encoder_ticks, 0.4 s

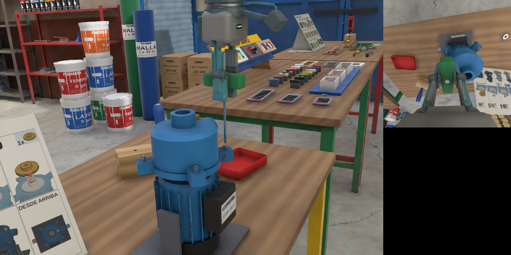R joints -9 104 139 139 0 -102 14, 764 113 311, 3 0 -100, 9 100 1, 20. Torso joints 613. Base. Camera 490 680 451, 50 -81 -31, -86 -51 -5
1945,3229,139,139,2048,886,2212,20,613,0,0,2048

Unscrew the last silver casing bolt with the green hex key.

1939,3229,141,141,2031,876,2935,11,613,0,0,2048
